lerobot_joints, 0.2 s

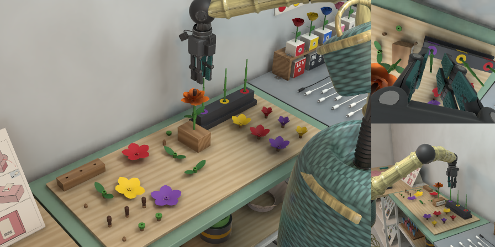R joints 135 37 42 95 -56 -73 40, 783 -263 210, 0 0 -100, -6 -100 0, 26. Torso joints 547. Base. Camera -335 905 1126, 59 -58 -57, -70 -72 0
{"j1.pos": 135.1, "j2.pos": 37.5, "j3.pos": 41.7, "j4.pos": 94.5, "j5.pos": -55.7, "j6.pos": -73.3, "j7.pos": 40.4, "grip.pos": 23, "t1.pos": 546.9, "forward.pos": 0.0, "left.pos": 0.0, "turn_left.pos": 0.0}

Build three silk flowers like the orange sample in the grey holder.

{"j1.pos": 136.5, "j2.pos": 36.8, "j3.pos": 42.7, "j4.pos": 93.9, "j5.pos": -54.3, "j6.pos": -75.4, "j7.pos": 40.4, "grip.pos": 23, "t1.pos": 546.7, "forward.pos": 0.1, "left.pos": 0.0, "turn_left.pos": 0.0}
